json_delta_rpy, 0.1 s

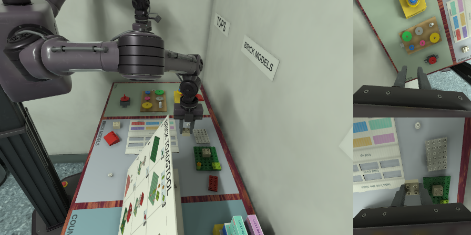R 507 -291 94, -1 1 -100, 90 -43 -1, 30. L 515 201 291, 0 0 -100, -78 -63 0, 25. Base. Camera 146 -841 642, 40 70 -59, 88 -47 4

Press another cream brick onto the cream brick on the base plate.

{"right": {"position": {"x": 14.3, "y": -22.0, "z": -2.4}, "grip": 0.00}, "left": {"position": {"x": 0.1, "y": -0.3, "z": 0.0}}}
